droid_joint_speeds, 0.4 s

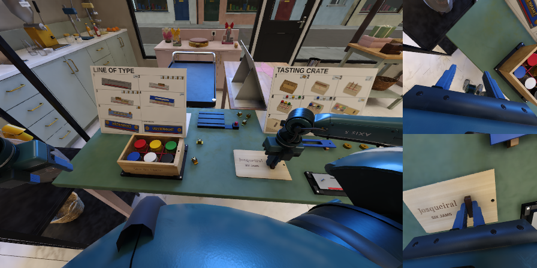R joints 73 93 -94 129 -102 73 60, 289 -381 19, 0 0 -100, -39 -92 0, 13. L joints 68 72 -59 131 -106 94 65, 397 292 149, 31 6 -95, 17 -99 0, 62. Torso joints 404. Base. Head -19 46. Camera 106 -26 474, 66 -23 -72, -32 -95 0

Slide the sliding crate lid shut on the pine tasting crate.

[0.10, 0.06, 0.16, 0.08, 0.17, 0.21, -0.03, 1.00, 0.00, 0.00, 0.00, 0.00, 0.00, 0.00, 0.00, 0.44, 0.000, 0.000, 0.000, 0.000, 0.00, 0.00]
